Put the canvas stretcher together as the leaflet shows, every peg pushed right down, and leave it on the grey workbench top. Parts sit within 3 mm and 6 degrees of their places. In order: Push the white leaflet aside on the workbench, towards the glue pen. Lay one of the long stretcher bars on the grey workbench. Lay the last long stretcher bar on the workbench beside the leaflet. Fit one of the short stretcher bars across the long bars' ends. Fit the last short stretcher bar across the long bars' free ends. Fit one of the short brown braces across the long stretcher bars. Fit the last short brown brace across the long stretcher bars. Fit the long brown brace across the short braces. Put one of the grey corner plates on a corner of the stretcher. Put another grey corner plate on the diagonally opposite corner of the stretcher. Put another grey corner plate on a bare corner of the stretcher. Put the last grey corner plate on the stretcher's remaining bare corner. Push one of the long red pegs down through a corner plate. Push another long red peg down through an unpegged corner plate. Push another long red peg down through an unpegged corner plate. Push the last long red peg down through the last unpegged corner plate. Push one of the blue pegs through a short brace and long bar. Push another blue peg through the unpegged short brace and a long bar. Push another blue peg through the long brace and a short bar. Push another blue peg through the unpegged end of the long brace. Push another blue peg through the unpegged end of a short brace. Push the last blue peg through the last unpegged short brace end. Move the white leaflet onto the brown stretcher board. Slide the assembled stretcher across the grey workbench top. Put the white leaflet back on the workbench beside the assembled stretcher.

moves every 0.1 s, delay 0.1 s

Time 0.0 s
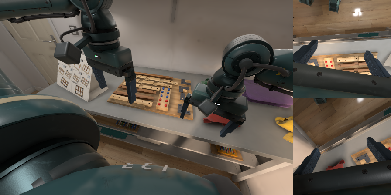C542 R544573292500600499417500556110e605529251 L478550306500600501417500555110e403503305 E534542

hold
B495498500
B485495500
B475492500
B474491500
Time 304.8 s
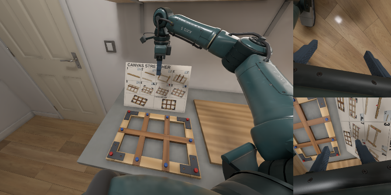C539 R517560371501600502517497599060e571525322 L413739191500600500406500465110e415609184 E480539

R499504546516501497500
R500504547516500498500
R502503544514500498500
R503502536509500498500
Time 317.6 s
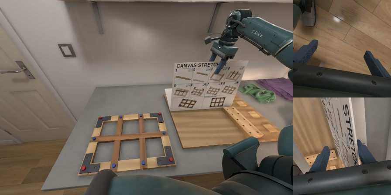C539 R590561378499600510492490599061e606528302 L413739191500600500406500465110e415609184 E480539

R497516534509500501500
R498516531508500501500
R498515527507500500500
R498511522505500500500
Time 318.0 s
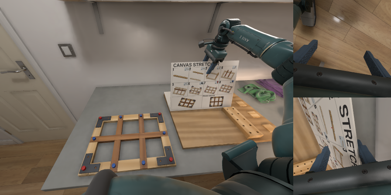C539 R589567392498598522492478597061e600529308 L413739191500600500406500465110e415609184 E480539

R499506516503500500500
R499496511502500500500
R499487506
R500479500
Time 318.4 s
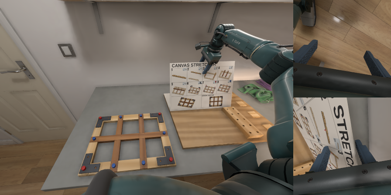C539 R588570400498596527492473596060e596530311 L413739191500600500406500465110e415609184 E480539

R501476496e499488497
R501476494e500487497
R500480493
R501488486
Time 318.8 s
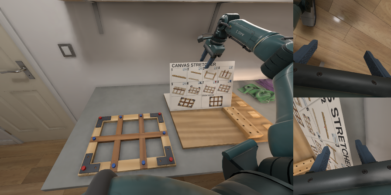C539 R589560399498596527492473596060e594525311 L413739191500600500406500465110e415609184 E480539

R503494477
R504496471
R502496472
R501498483
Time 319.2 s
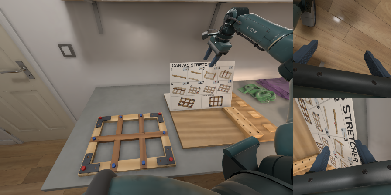C539 R589556390498596527492473596060e603525304 L413739191500600500406500465110e415609184 E480539

hold
hold
R499501500
hold
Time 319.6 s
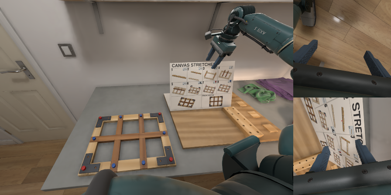C539 R590556386498596527492473596060e607526301 L413739191500600500406500465110e415609184 E480539

R500500500
B499500502
B494502511
B486505528
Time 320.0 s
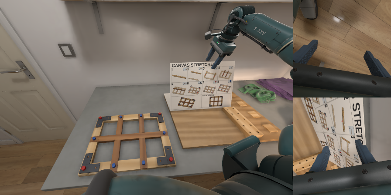C539 R589556386498596527492473596060e607526301 L413739191500600500406500465110e415609184 E480539

B477508545
B473509552
B475508547
B482506535
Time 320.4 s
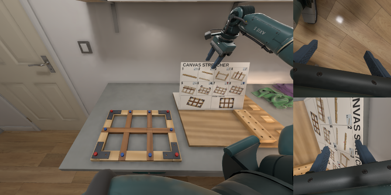C539 R589556386498596527492473596060e607526302 L413739191500600500406500465110e415609184 E480539

B492502516
hold
hold
hold
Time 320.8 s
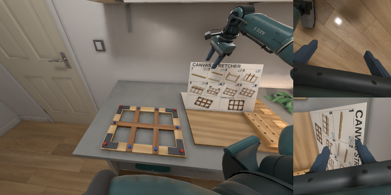C539 R589556386498596527492473596060e607526301 L413739191500600500406500465110e415609184 E480539

hold
hold
hold
R492505492500500500540
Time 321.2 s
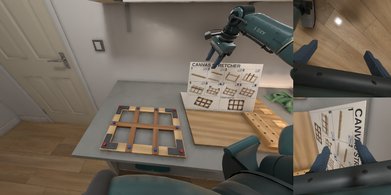C539 R589556386498596527492473596060e606526301 L413739191500600500406500465110e415609184 E480539

R482511482500499500540
R473517473499494500540
R468520468497488500537
R465522465496485500500
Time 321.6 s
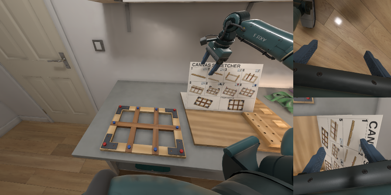C539 R581561377496597526486474596087e611529298 L413739191500600500406500465110e415609184 E480539

R463522464496484500500
R463522464497484499500
R464522463497484499500
R465522464496484499500
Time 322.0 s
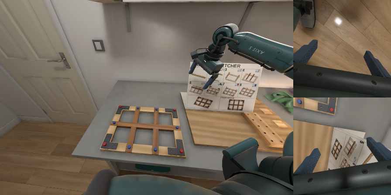C539 R565571362493598520464478591110e614533294 L413739191500600500406500465110e415609184 E480539

R464522464496484499500
R464523464497484499500e498499502
R464522464497485499500
R465521464497485499500
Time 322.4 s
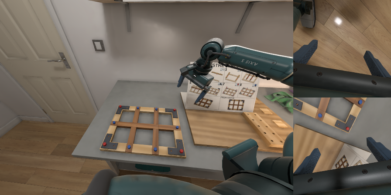C539 R550580346491599514444483581110e615534293 L413739191500600500406500465110e415609184 E480539

R465523464497484498500
R465522464497484498500
R464522464497484498500
R465522464498485498500e478496522
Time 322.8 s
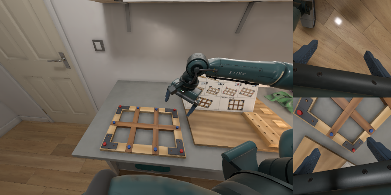C539 R535589331491599507426488566110e611534299 L413739191500600500406500465110e415609183 E480539

R466522465498485498500e473494524
R465521465498485498500e470497526
R466521465498485498500
R465522464498484498500
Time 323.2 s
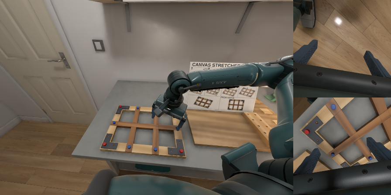C539 R520599316494600503413493548110e599532309 L413738191500600500406500465110e415609183 E480539

R465522465499484498500
R466522466499485498500
R467522466499485497500
R470522469499485497500e446509516
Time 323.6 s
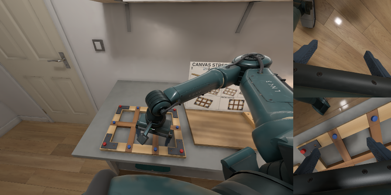C539 R505608300497600500404497527110e579535321 L413738191500600500406500465110e415609183 E480539

R473522473499485498500e451510510
R482521482499491499500
R490519489
R496510496
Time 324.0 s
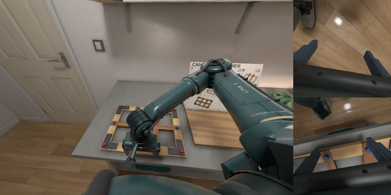C539 R495618290501600499400501510110e558540326 L413739191500600500406500465110e415609184 E480539

R499503499
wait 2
R500500500
hold
R501500500
hold
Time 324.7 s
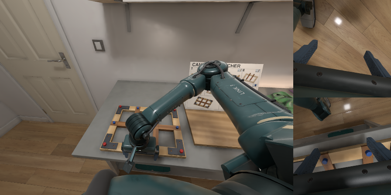C539 R494620290500600499401500510110e556542326 L413739191500600500406500465110e415609184 E480539

hold
hold
R500508501
R499515501501500500500
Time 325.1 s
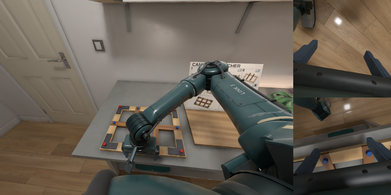C539 R495620290500600499401500510110e557542326 L413739191500600500406500465110e415609184 E480539

R499518500
R500517500
R501511506
R501504511
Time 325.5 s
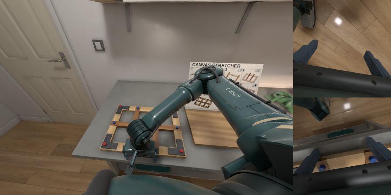C539 R494627290500600499401501510110e555546326 L413739191500600500406500465110e415609184 E480539

R501500512
R501499512
R501500516500500500500
R502500521
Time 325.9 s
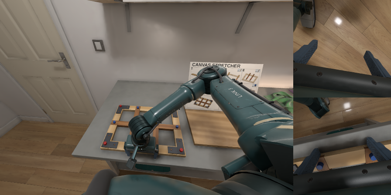C539 R495628295500600499400500510110e558546326 L413739191500600500406500465110e415609184 E480539

R502500525
R502500527
R503500529
R503500529
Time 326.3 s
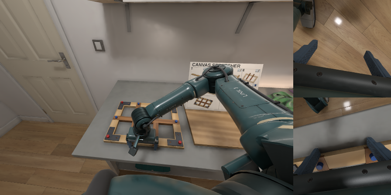C539 R496628305500600499400500510110e562545326 L413739191500600500406500465110e415609184 E480539

R503500529
R502500529
R502500529e504494500
R502500529
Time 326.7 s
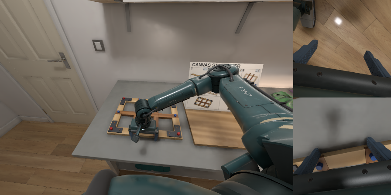C539 R497628316500600498400500510110e566544325 L413739191500600500406500465110e415609184 E480539

R503500529
R503500529
R503500529
R502500528
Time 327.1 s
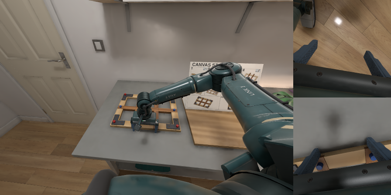C539 R498628328500600498400500510110e567543325 L413738191500600500406500465110e415609183 E480539

R502500528
R502500528
R503500528
R503500528
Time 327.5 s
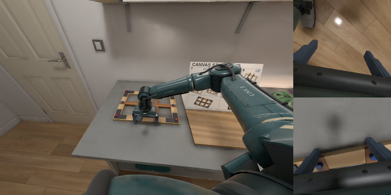C539 R499628339500600499401500510110e567544325 L413738191500600500406500465110e415609183 E480539

R503501529
R502501529
R502500528
R502500528
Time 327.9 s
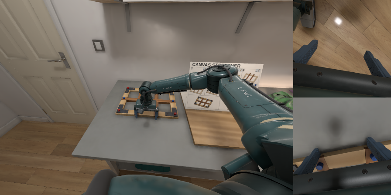C539 R500628351500600499400500510110e565545325 L413738191500600500406500465110e415609183 E480539

R502500528
R502500528
R503500528
R503500528
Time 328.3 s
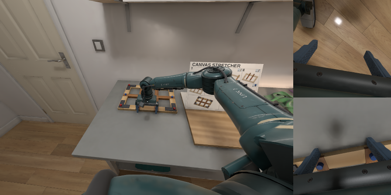C539 R501628362500600499400500510110e562547325 L413738191500600500406500465110e415609183 E480539

R503501528
R502501527
R502500526
R501500523
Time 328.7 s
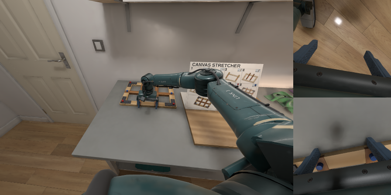C539 R502628373500600499400500510110e556549326 L413738191500600500406500465110e415609183 E480539

R501501518
R501501514
R501500509
R500499503
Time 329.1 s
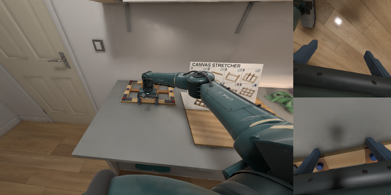C539 R503628380500600499400500510110e550551326 L413738191500600500406500465110e415609183 E480539

R499494497
R499487492
R499481488
R499478486
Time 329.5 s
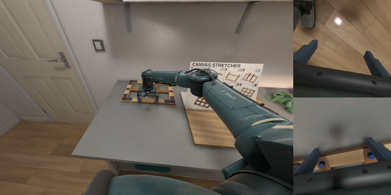C539 R503624378500600500401500510110e551549326 L413738191500600500406500465110e415609183 E480539

R499478487
R499482489e509485500
R499490493
hold
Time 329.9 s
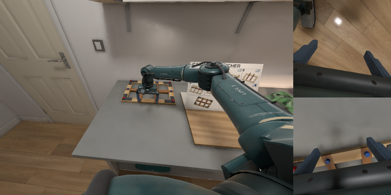C539 R502616373500600500400500510110e557543326 L413739191500600500406500465110e415609183 E480539

hold
hold
R500487500500500500460
R502474500500501500460
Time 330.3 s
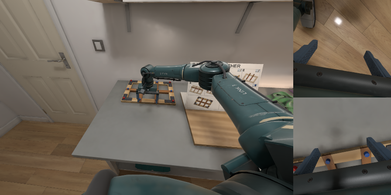C539 R502615373500600499400500510110e557542326 L413739191500600500406500465110e415609184 E480539

R513467499500507500460
R526467498500514500460
R535470497500517500467
R539473496499518500500
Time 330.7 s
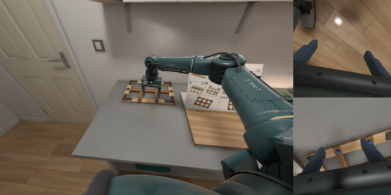C539 R510601373500600500403500524079e564536325 L413739191500600500406500465110e415609184 E480539

R541476496499518500500
R541477496500518500500
R541477496500517499500
R542477496499517499500
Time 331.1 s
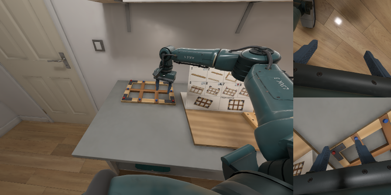C539 R527591371500600500413500549060e580531320 L413739191500600500406500465110e415609184 E480539

R542478496499518500500e528491484
R542478496500518500500
R541478496500517500500
R541478496500517500500
